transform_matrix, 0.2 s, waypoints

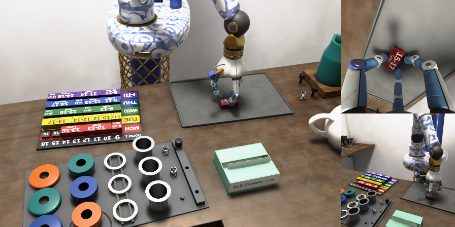R 418 340 37, 8 2 -100, -97 -24 -9, 39, tips 0 -36 147, 20 12 147, -20 12 147. Base. Camera 1272 171 706, -75 -2 -66, -4 100 1
matrix: 0.239 -0.967 0.083 0.418 -0.971 -0.238 0.020 0.340 0.001 -0.085 -0.996 0.037; gripper: 0.039; thumb: 0.000 -0.036 0.147; index: 0.020 0.012 0.147; middle: -0.020 0.012 0.147
base: 0.000 0.000 0.000

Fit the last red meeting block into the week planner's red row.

matrix: 0.239 -0.967 0.084 0.418 -0.971 -0.238 0.020 0.340 0.001 -0.086 -0.996 0.029; index: 0.021 0.012 0.147
